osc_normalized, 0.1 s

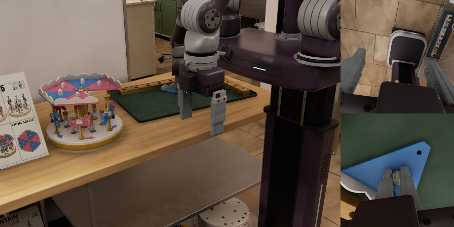R -124 -667 823, 0 0 -100, 74 67 0, 13. L 438 167 1107, 0 0 -100, 0 -100 0, 94. Base. Camera 944 770 1466, -53 -75 -40, -81 58 -2

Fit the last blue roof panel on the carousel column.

[0.000, -0.001, 0.056, 0.000, 0.000, 0.000, 0.86, 0.000, 0.000, 0.000, 0.000, 0.000, 0.000, -1.00, 0.000, 0.000, 0.000]
